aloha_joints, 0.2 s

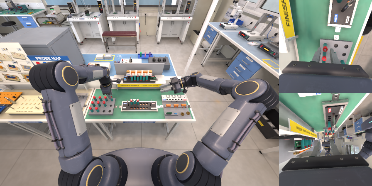R joints 30 45 21 80 31 71 -117, 534 -160 165, 1 91 -42, -100 0 0, 32. L joints -11 41 -16 85 -12 55 96, 536 223 90, 0 0 -100, -100 0 0, 30. Torso joints 537. Base. Head 0 50. Camera 51 -1 697, 64 0 -77, 0 -100 0
[-0.195, 0.716, -0.282, 1.487, -0.203, 0.957, 1.669, 0.27, 0.518, 0.780, 0.362, 1.400, 0.542, 1.244, -2.044, 0.29, 0.537, 0.000, 0.000, 0.000, -0.001, 0.871]

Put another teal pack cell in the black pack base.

[-0.192, 0.717, -0.284, 1.487, -0.204, 0.952, 1.665, 0.27, 0.518, 0.780, 0.362, 1.399, 0.541, 1.245, -2.044, 0.29, 0.537, 0.000, 0.000, 0.000, -0.002, 0.871]
